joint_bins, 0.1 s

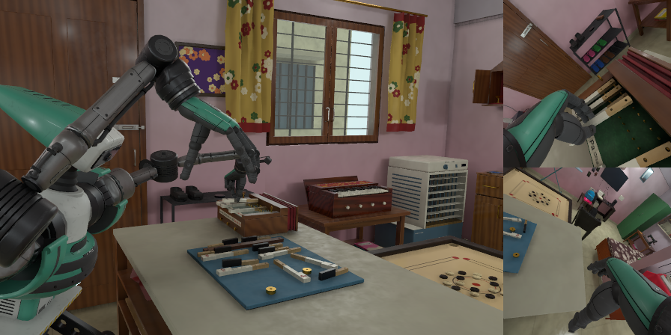R joints 143 56 -75 98 -87 105 -138, 482 -240 359, 0 0 -100, 100 0 0, 96, tips 15 -12 123, 21 106 124, 4 106 125, -13 107 122, -28 104 102. L joints 133 59 -124 40 69 -98 86, 495 702 117, -6 -3 -100, 40 -91 0, 9, tips 16 -34 125, 24 -58 126, 7 -58 125, -10 -41 59, -21 -41 53. Torso joints 145. Base. Camera 529 -940 466, 1 99 -13, 100 -1 2

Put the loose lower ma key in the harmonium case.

128 128 128 128 128 128 128 255 128 128 128 128 128 128 128 128 128 128 128 128 128 128 128 128 128 128 128 128 128 128 0 128 128 128 128 128 128 128 128 128 128 128 128 128 128 128 128 128 128 128
